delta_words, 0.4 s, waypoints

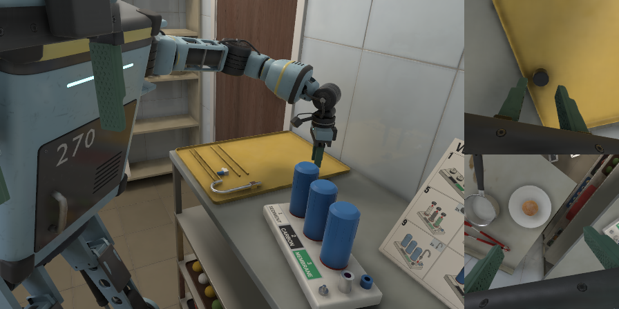R -121 104 222, 0 100 0, 30 0 95, 110. L 285 475 939, 0 100 1, 8 -1 100, 39. Base. Camera 536, 2 44 90, 100 -4 0

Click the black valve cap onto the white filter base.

R right 0 L down 32 near 1 tipaway 0 B500500500
